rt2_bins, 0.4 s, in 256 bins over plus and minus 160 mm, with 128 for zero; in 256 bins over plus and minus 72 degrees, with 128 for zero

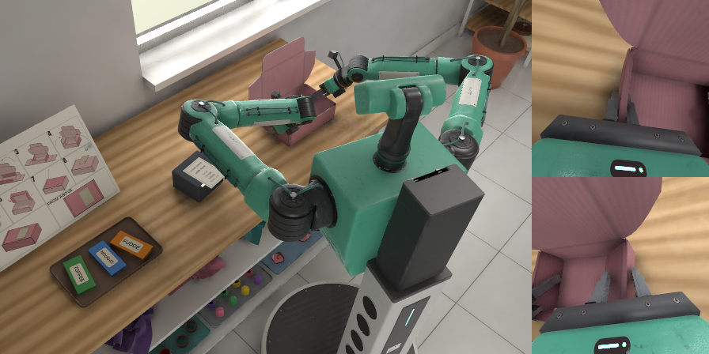R 672 -186 56, 46 45 -77, 47 -85 -23, 40. L 599 16 23, 56 18 -81, 32 -95 1, 9. Base. Camera -606 701 1293, 59 -33 -74, -43 -90 5

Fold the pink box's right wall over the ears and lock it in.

0 130 123 115 110 119 113 182 128 128 128 128 128 128 255 128 128 128
